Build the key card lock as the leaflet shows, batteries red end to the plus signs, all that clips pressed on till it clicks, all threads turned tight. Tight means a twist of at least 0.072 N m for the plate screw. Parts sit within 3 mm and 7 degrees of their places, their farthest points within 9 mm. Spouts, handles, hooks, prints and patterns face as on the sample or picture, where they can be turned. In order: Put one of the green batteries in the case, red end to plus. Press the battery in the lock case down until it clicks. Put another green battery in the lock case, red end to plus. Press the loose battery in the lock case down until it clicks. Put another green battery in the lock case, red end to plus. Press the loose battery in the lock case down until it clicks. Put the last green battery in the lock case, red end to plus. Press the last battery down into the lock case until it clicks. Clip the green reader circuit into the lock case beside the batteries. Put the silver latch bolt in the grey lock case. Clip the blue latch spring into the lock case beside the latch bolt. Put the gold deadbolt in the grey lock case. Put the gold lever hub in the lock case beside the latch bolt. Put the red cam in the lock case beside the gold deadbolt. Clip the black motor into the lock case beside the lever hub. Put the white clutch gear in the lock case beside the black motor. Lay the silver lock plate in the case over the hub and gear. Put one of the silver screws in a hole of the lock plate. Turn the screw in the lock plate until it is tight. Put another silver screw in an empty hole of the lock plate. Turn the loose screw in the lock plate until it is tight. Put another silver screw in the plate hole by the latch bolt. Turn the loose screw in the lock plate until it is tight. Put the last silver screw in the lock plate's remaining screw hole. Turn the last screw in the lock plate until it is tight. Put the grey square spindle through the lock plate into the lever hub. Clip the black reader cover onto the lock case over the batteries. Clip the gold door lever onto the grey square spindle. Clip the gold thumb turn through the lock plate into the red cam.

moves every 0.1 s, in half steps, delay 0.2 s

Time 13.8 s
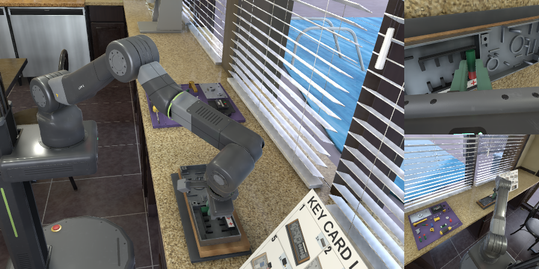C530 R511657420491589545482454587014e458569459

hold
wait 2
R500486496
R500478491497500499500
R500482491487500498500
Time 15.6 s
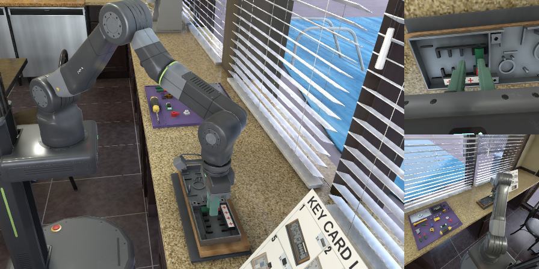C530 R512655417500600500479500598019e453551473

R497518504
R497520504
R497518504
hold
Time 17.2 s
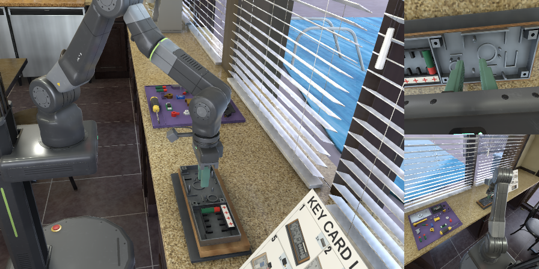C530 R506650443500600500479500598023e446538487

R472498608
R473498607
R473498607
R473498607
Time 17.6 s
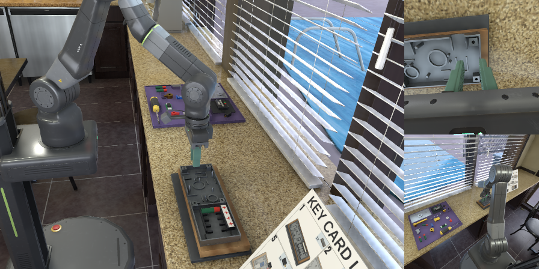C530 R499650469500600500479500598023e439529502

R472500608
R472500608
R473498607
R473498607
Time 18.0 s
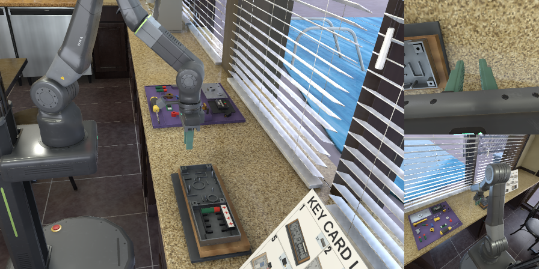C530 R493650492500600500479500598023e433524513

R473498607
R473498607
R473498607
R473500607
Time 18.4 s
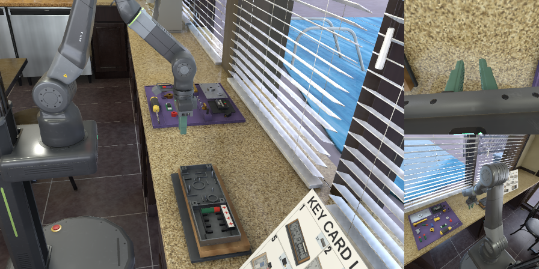C530 R488650515500600500479500598023e427522523

R473500607
R472498605
R472498605
R473500607
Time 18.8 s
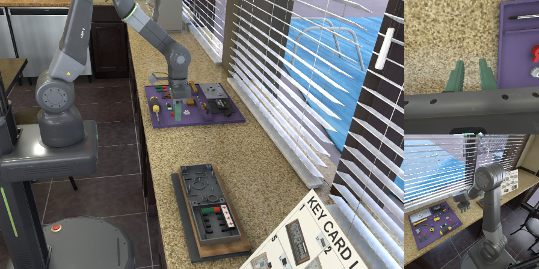C530 R482650539500600500479501598023e422521533

R475500606
R475498606
R475498606
R475500606
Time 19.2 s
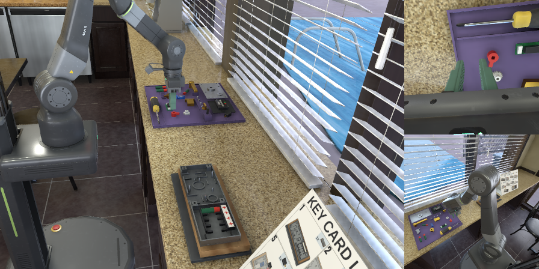C530 R476650562500600499479501598023e419521542

R475500606
R473498607
R473498607
R474500604
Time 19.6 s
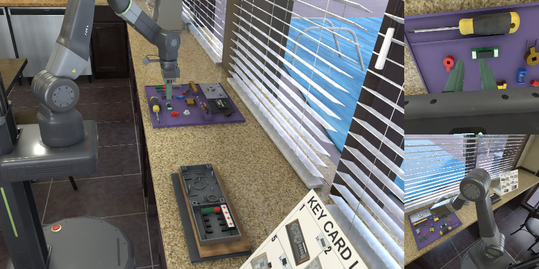C530 R470650585500600500479501598023e416524552

R474500604
R475500602
R477502596
R480506586
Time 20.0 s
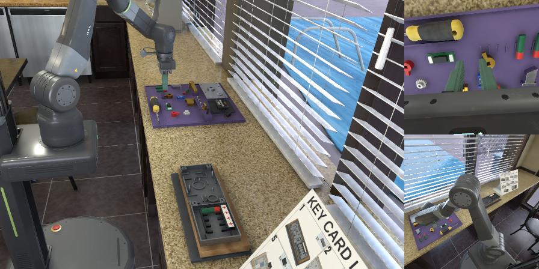C530 R465650605500600500479501598023e415527561

R481512571
R485518553
R488522538
R494522519
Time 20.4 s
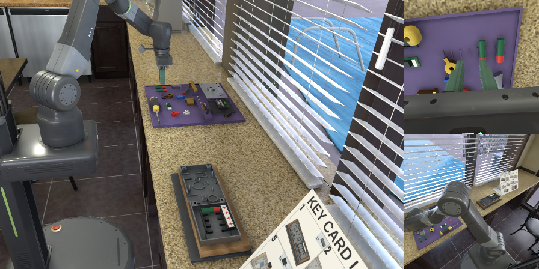C530 R461653624500600500479500598023e414533573

R498520505
R500510500
R499502498
hold
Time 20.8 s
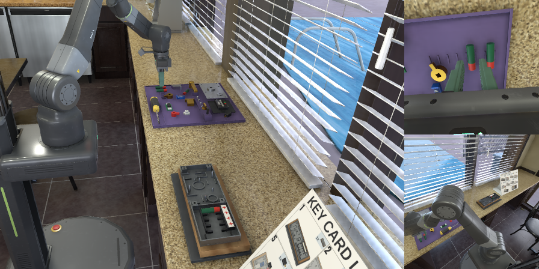C530 R460658627500600500479500598023e415536576

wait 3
R500498496
hold
R500498496
hold
hold
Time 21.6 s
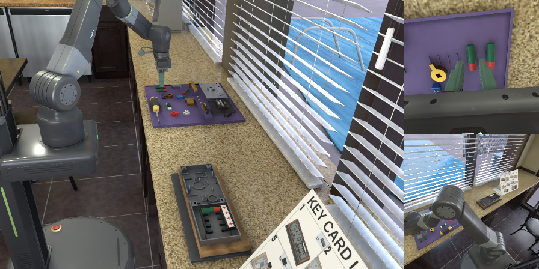C530 R460658627500600500479500598023e415536576

hold
R499508498
R499520498
R499526498
R499524498
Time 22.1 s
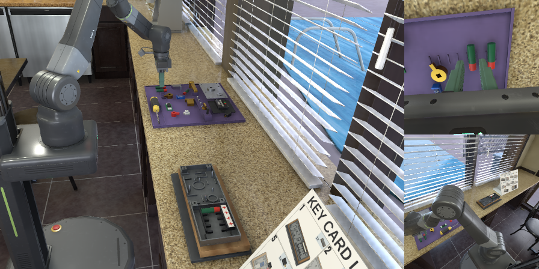C530 R460659627500600500479500598023e415537577

R499518498
R499514498
hold
hold
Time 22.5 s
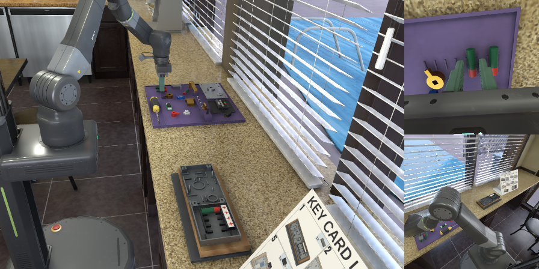C530 R460664627500600500479500598023e416539580

R498498496
hold
R499498498500500500477
hold
hold
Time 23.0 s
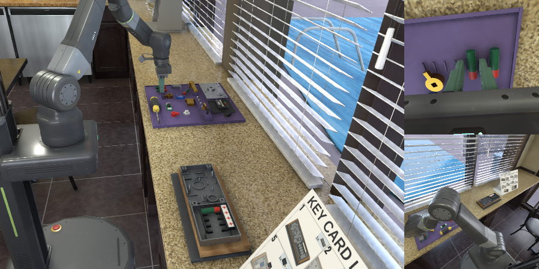C530 R460665627500600500479500598023e416539580

hold
hold
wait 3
R499482498
R498464496
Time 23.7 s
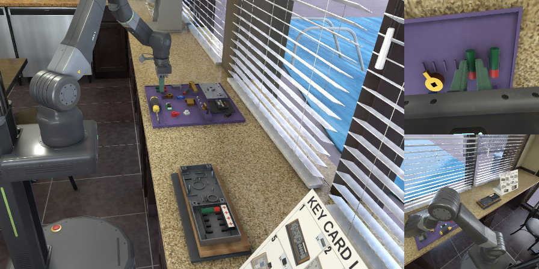C530 R460665627500600500479500598013e416539580

R500450491
R502446478
R510448451503500501500
R518454423
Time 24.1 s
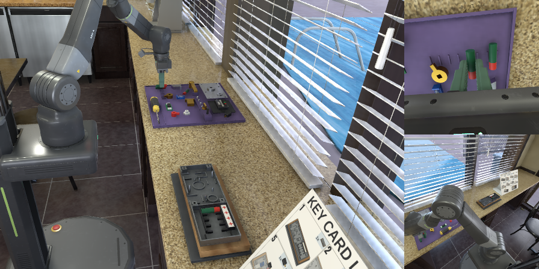C530 R461655625500600500479500598013e414534574

R522470402503500501500
R525486394503500501500
R526496391503500501500
R525498389503500501500
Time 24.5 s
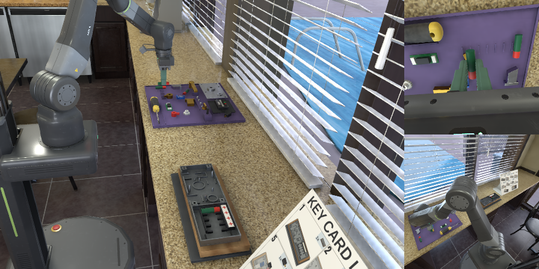C530 R465649606499600503479497598013e414527561

R523498390503500501500
R525498389504500500500
R525498389
R526498391502500499500
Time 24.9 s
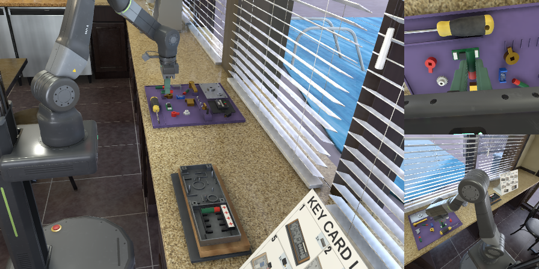C530 R471649582498600506479494598013e416522549

R524500392503500501500
R523500390
R525498389503500501500
R526498391
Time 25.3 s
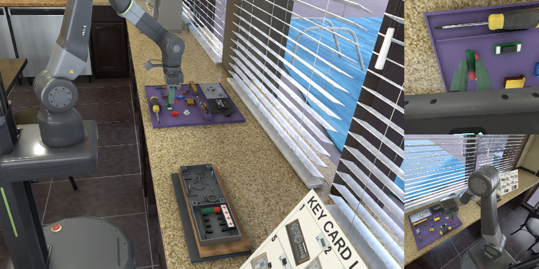C530 R476649562498600509479491597013e418521541

R526498391502500499500
R524500392502500499500
R524500392503500501500
R524498392
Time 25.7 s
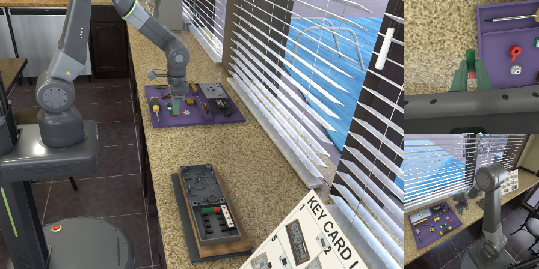C530 R482649538498599511479489597013e422520531

R526498391501500502500
R526498391503500501500
R524500392
R524500392502500499500
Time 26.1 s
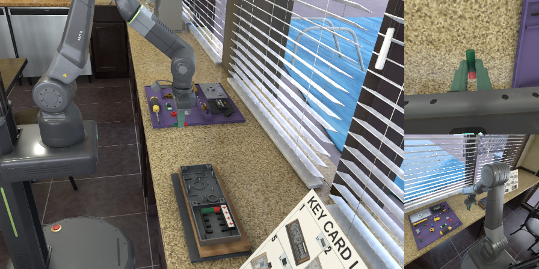C530 R489649512497599514479486597013e429522518

R525498394503500501500
R525500394
R525500394503500501500
R524498392
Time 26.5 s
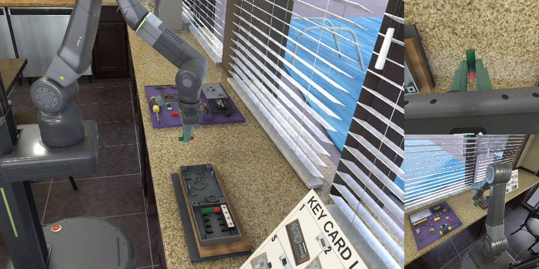C530 R494649491497599516479484596013e434525510

R524498392502500499500
R523498395503500501500
R523498395
R524498392503502501500
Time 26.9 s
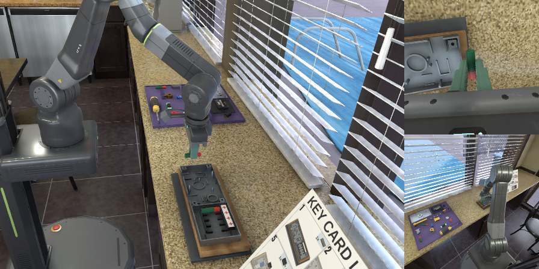C530 R499649468496598518479481596013e440531497

R524498392
R523500395502500499500
R523500399502500499500
R522498402503500501500
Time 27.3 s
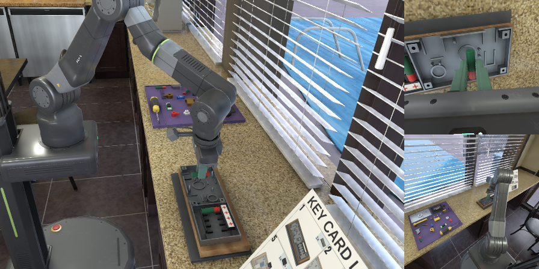C530 R505649444495598521480479596013e447540484

R518500411
R516504424502500499500
R513508439502500499500
R510510454
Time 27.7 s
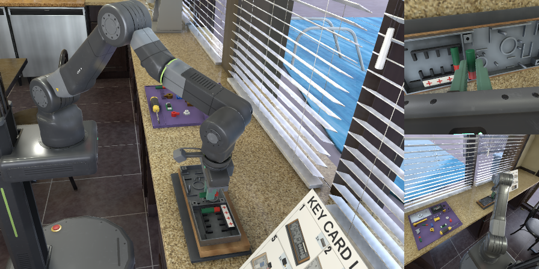C530 R511649422495597523480476595013e454554469

R505514475
R500514491
R498510501500500500500
hold
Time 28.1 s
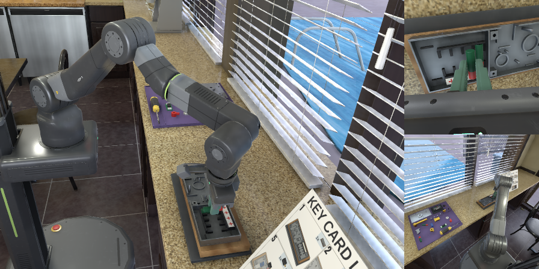C530 R512653415495597524480476595013e456560464

hold
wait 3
R496496505
hold
hold
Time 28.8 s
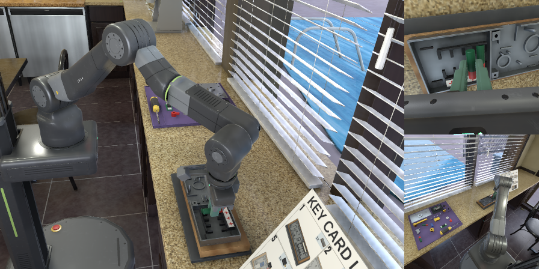C530 R512653415495597524480476595013e456560464

hold
R498502501
R498508501
R499510503
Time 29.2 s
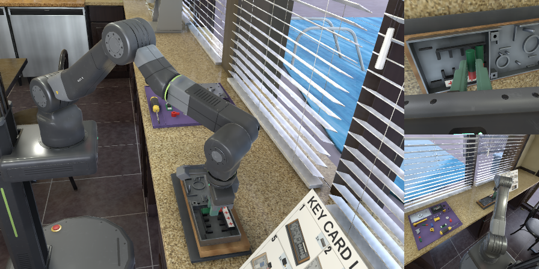C530 R512653415495597524480476595013e456560464

R497512504
R496512502
R498508501
R498504501
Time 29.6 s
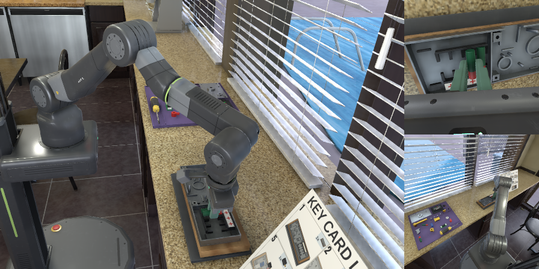C530 R512656415495597524480476595013e457561464

hold
hold
R496500502500500500510
R496500502500500500506
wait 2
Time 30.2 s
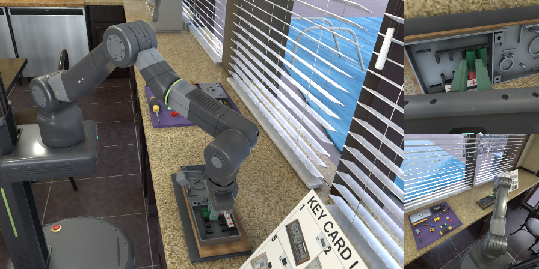C530 R512657415495597524480476595013e457562464

R498498501
hold
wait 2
R499486498
R500476496497500499500
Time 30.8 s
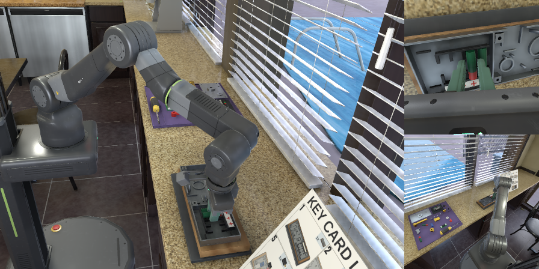C530 R512657415495597524480476595019e457562463

R498480492486500496500
R500492491475500495500
R501496488469500494500
R501500488469500494500
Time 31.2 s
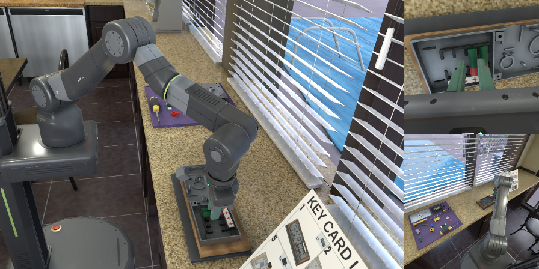C530 R513654414497599515480485597019e455558466

R499504494479500495500
R498508501
R497510499
R498512501
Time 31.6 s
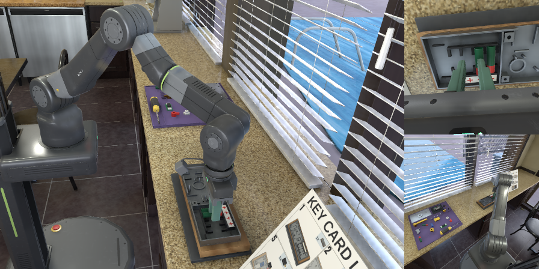C530 R513655412500600500479500598019e454554470

R496514502
R496516502
R496516502
R496518502
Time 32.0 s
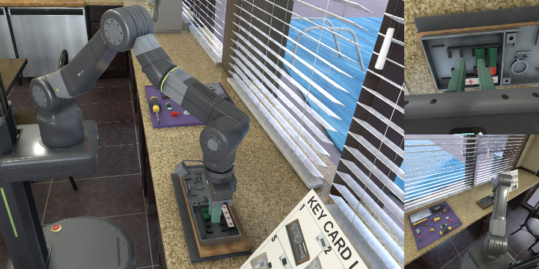C530 R513656412500600500479500598019e454554470

hold
hold
R496500502500500500505
R496482505
R494470519500500500500
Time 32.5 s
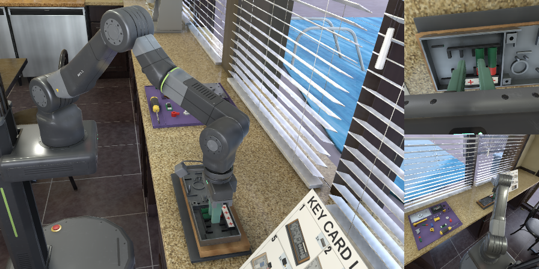C530 R513656412500600500479500598018e455554470

R489468540
R484480563
R477488585
R476494599
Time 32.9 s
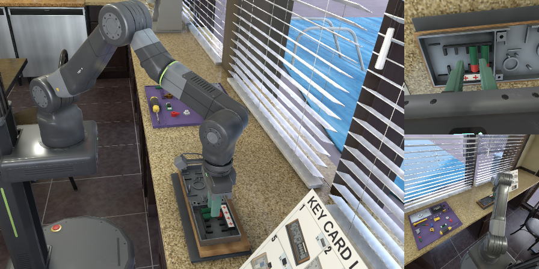C530 R512651417500600500479500598024e451548475

R472496605
R472498608
R472498608
R472498610
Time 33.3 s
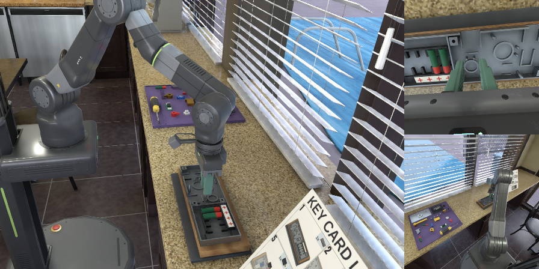C530 R507650438500600500479500598024e446537487

R472498610
R472498608
R473498607
R473498607
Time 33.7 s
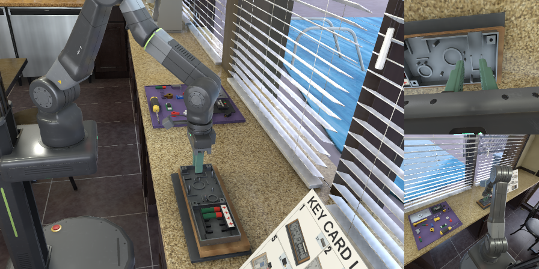C530 R501650462500600500479500598024e440530500

R472498610
R472498610
R472498608
R473498607
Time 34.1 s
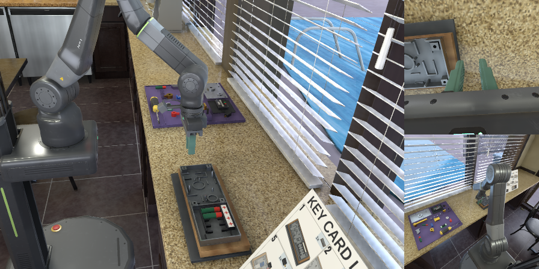C530 R495650485500600500479500598024e434525511

R472500608
R472500608
R473498607
R473498607
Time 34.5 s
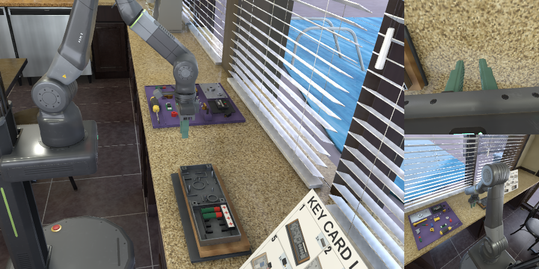C530 R489650509500600500479500598024e428522522

R473500607
R474498609
R474498609
R473498607
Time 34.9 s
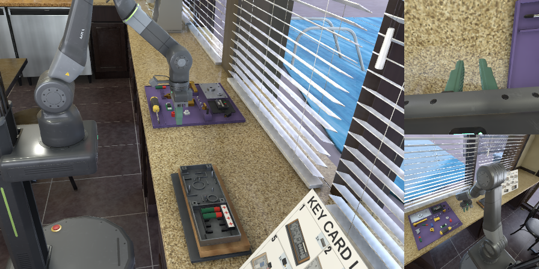C530 R484650529500600500479500598024e424521529

R473500607
R473500607
R475500606
R476498608
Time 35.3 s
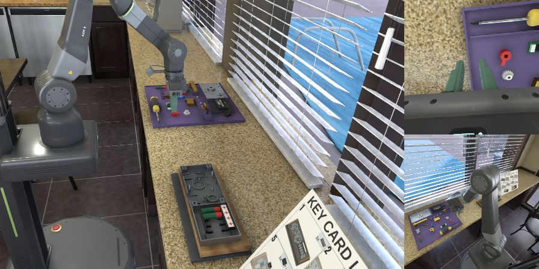C530 R478650555500600500479501598024e419521541

R476498608
R473500607
R473500607
R475498606
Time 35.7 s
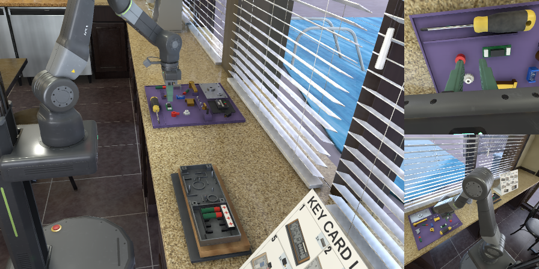C530 R473650576500600500479500598024e417523548

R475498606
R475498606
R475500606
R475500602
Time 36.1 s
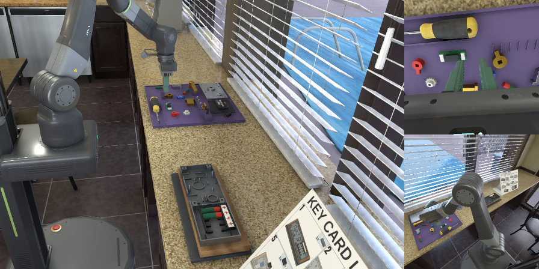C530 R466650602500600500479500598024e415527562

R475502597
R478506586
R480512574
R486518555
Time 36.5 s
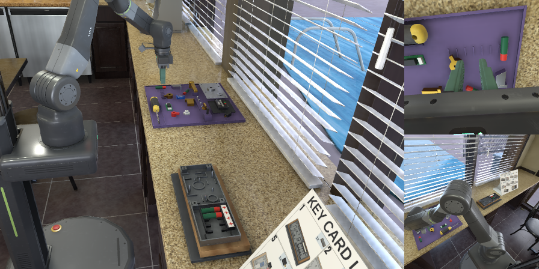C530 R461651624500600500479500598024e413533573

R490524537
R494522519
R497518506
R499510498
